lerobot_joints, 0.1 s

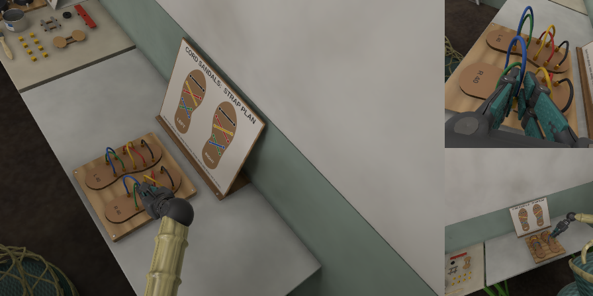R joints 105 64 79 114 -43 -57 -58, 646 -157 116, -7 76 -65, 100 9 0, 9. Torso joints 513. Base. Camera 457 -715 1206, 37 43 -82, 83 -55 8
{"j1.pos": 104.7, "j2.pos": 64.1, "j3.pos": 78.6, "j4.pos": 114.3, "j5.pos": -42.9, "j6.pos": -57.2, "j7.pos": -58.3, "grip.pos": 8, "t1.pos": 512.8, "forward.pos": 0.0, "left.pos": 0.0, "turn_left.pos": 0.0}

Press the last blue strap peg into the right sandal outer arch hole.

{"j1.pos": 103.4, "j2.pos": 63.0, "j3.pos": 77.5, "j4.pos": 115.1, "j5.pos": -43.9, "j6.pos": -54.3, "j7.pos": -58.8, "grip.pos": 0, "t1.pos": 512.9, "forward.pos": 0.1, "left.pos": 0.0, "turn_left.pos": 0.0}
